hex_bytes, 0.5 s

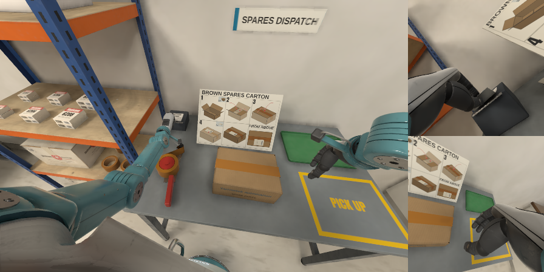R 314 371 225, -17 98 -4, 66 15 74, 36, tips 15 21 124, 21 72 125, 4 72 125. L -175 557 659, 4 67 74, -3 74 -67, 0, tips 14 -41 124, 17 -51 125, 4 -52 124. Base. Head 22 46. Camera 658, 0 72 69, 100 0 0

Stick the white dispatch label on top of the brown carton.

84B86291E8388213D2C7A80283C8017FF7AB80080178C80088F5DE4CF8138A686FFFF800800800800800800800800800800800800800800
